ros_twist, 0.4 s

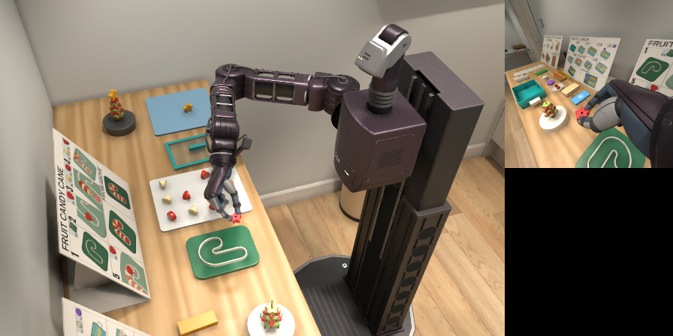R 448 99 1071, -33 63 -71, 89 46 0, 5, tips 13 27 105, 13 52 105, 6 38 53, -9 35 47, -18 35 43. Base. Camera 619 842 1968, -20 -69 -70, -96 28 0

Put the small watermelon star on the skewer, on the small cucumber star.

twist: {linear: {x: -0.028, y: 0.233, z: -0.040}, angular: {x: 0.01, y: 0.00, z: 0.49}}
gripper: {position: 0.000}
thumb: {thumb_x: 0.000, thumb_y: 0.000, thumb_z: 0.000}
index: {index_x: 0.000, index_y: 0.000, index_z: 0.000}
middle: {middle_x: 0.000, middle_y: 0.000, middle_z: 0.000}
ring: {ring_x: 0.000, ring_y: 0.000, ring_z: 0.000}
little: {little_x: 0.000, little_y: 0.000, little_z: 0.000}
cmd_vel: {linear: {x: 0.000, y: 0.000}, angular: {z: 0.000}}
